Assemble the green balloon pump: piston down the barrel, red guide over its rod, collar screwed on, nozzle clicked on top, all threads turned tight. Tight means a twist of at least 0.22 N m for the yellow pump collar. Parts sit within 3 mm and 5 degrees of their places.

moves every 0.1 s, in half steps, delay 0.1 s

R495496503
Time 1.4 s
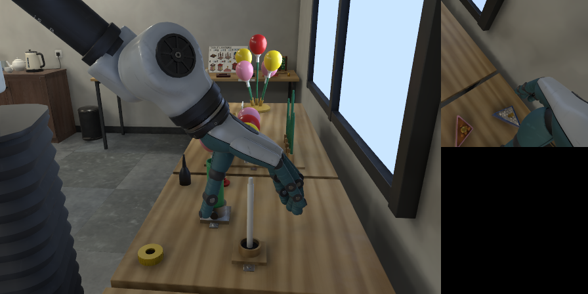C520 R511561350500600500597500523096t515488623i521606624m504606625r487607622l472604602e422466340

hold
Ri501500500r500489501l500498501
Ri502500500m501500500r500458494l502476507
Rm502500500r502436467l506446496
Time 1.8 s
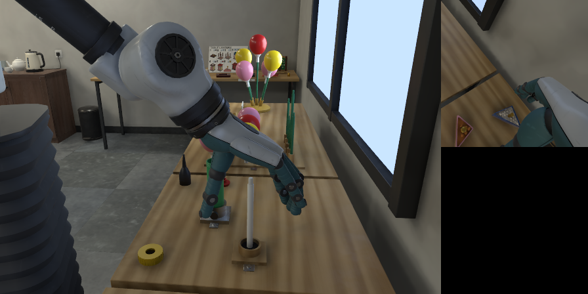C520 R512561350500600500597500523096t515488623i522605624m504606625r487600622l472602603e422466340

Rm502500500r503448447l507439468
Ri501500500r502476456l504462454
Rl502488463
Rl500500483
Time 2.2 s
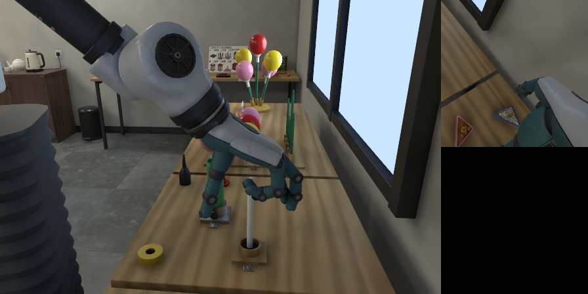C520 R512561350500600500597500523096t515488623i523605624m506606625r490539572l478538570e422466340

Rr500501495l501500494
Rr500501496 B500505503
B501516512
R494496509 B503531523
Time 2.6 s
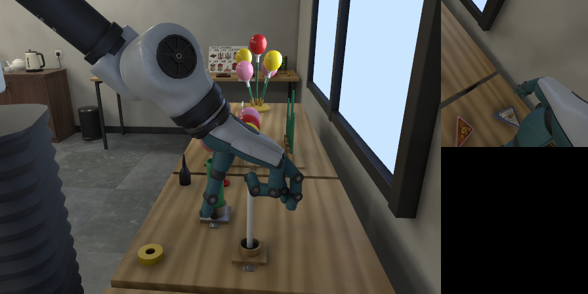C520 R512561351500600500597500524096t515488623i524605624m506606625r490540567l479539560e422466341

B504545532
B504555539
B504559541
R487500506 B504557540
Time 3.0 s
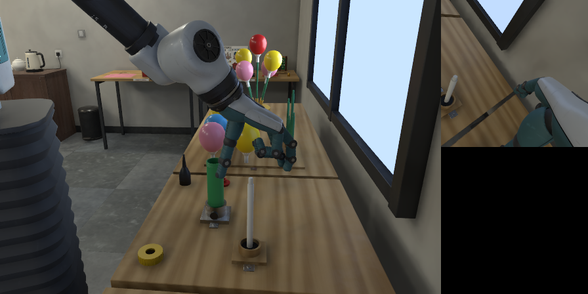C520 R517560388500600500594500533096t515488623i524605624m506606625r490540567l479539559e427465364

R486502497 B503548534
B502536527
R499500487 B501520516
hold
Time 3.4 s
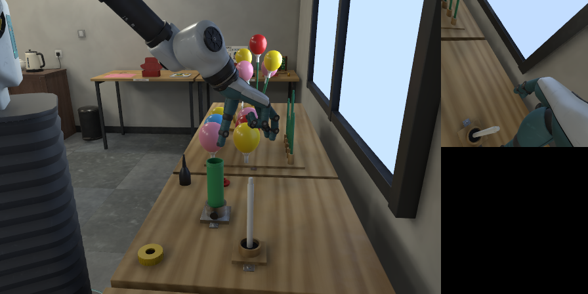C520 R516561422500600499591500542096t515488623i524605624m506606625r490540567l479539559e430467390

hold
R500502496
hold
hold
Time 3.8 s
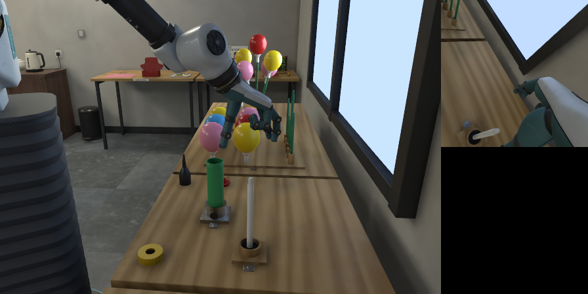C520 R517562420500600501591500542096t515488623i524605624m506606625r490540567l479539559e431466394

hold
hold
hold
hold
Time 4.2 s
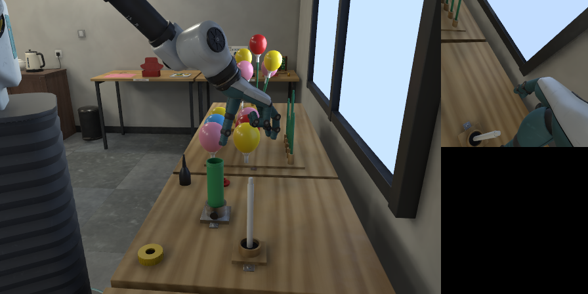C520 R517561422500600500591500542096t515488623i524605624m506606625r490540567l479539559e431466394

hold
hold
R493494504t500510501i500486501m500489500
R493492504t500512501i500485501m500488500
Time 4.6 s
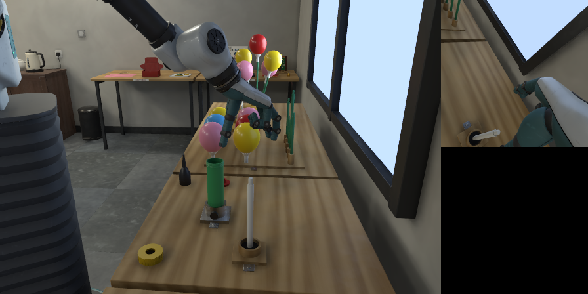C520 R517561422500600500591500542096t515488623i524605624m506606625r490540567l479539559e431466394

Rt500513501i500487500m500488500
Rt500512500i500489500m500488500
Rt500513500i500488500m500488500
Rt500512500i500488500m500488500
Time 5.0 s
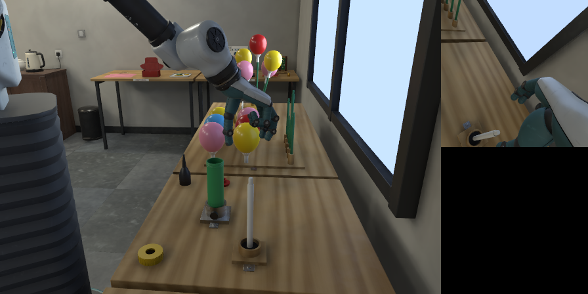C520 R517561422500600500591500542068t515505624i524586626m506589625r490540567l479539559e431466394

Rt500511500i500488500m500488500
Rt500511500i500489500m500488500
Rt500510500i500495500m500488500
Rt500508500i500496500m500495500
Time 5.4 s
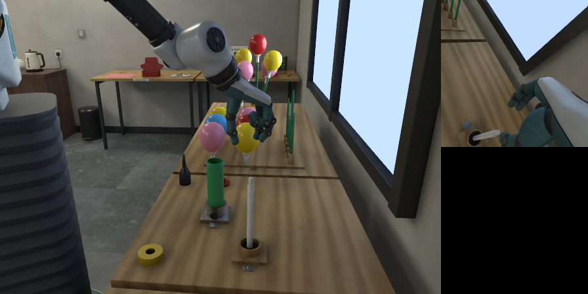C520 R517561422500600500591500542039t515519624i524571626m506574625r490540567l479539559e431466394

Rt500503500m500496500
R494494499t500499500i500499500m500499500
R496490490499500498500t501509498i499494499m500493498r500500498l500500499
R497486480498502497500t500501500i500499500m500499500r500500499l500501500
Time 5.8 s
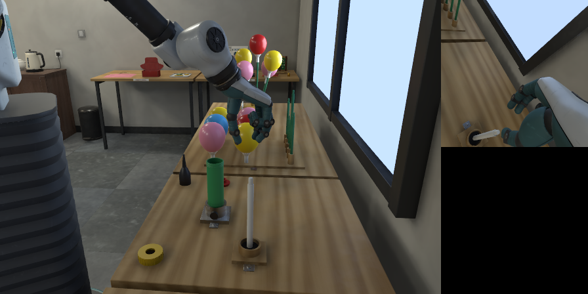C520 R517560421500600500591500542031t515523624i524569626m506569625r490540567l479539559e431466394

R496484470498504497500t501511498i500495499m500495499r500500498l500500499
R495480461498504497500t499497501i501503500m500503501r500500501l500500501
R495478454497502495500i500502500
R495478449497504495500t499495501r500500501
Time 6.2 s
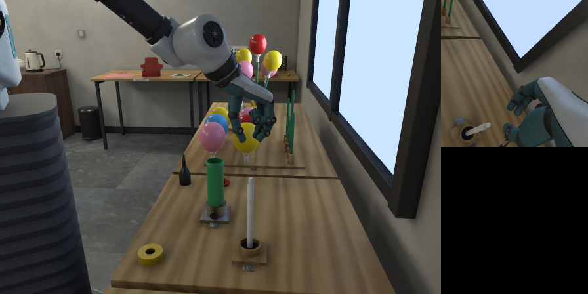C520 R517557415502600499592499540022t515529624i524566625m506566625r490540566l479539559e427467388

R494480445497504495500
R493484443499506494500
R491488442497506495500
R489496444497506495500
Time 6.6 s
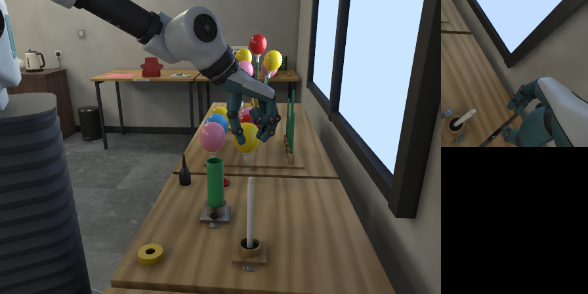C520 R517554403506600497593495537028t515525624i523568625m506568625r490540566l478539560e420474378

R487500449497504495500
R488508458500504496500
R487514468
R489520478500504500500e479590485
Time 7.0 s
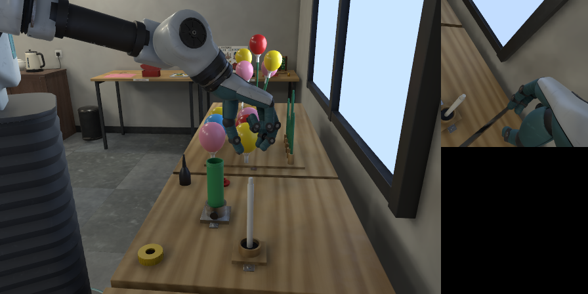C520 R516555393509600496594493534028t515525624i523568625m506568625r490540566l478539560e412490368

R491524489500502500500e488592496
R494526501e493594504
R497528514503500501500
R500528526504498502500
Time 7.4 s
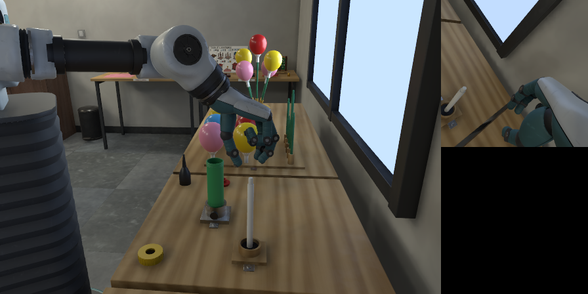C520 R515561391509600496594493534028t515525624i523568625m506568625r490540566l478539560e409508366

R503526536
R505522546501496502500
R505518551502494503500
R506512555504494502500
